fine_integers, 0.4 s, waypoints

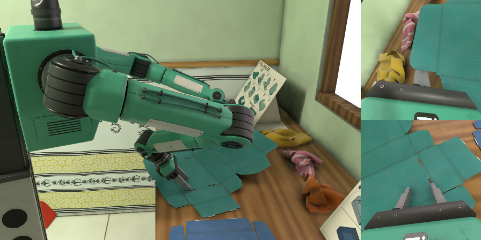R 428 -57 18, 59 -19 -79, -31 -95 0, 53. L 796 108 70, 42 -60 -68, -85 1 -53, 0. Base. Camera 16 -983 674, 36 85 -38, 92 -40 -1
42810,-5730,1820,28392,-4499,9785,5347,79611,10821,6994,17964,-21908,12276,0,0,0,0

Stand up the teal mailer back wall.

42873,-5628,753,28533,-4373,9443,5382,76579,10073,11439,17991,-21174,10825,21,-10,-47,1
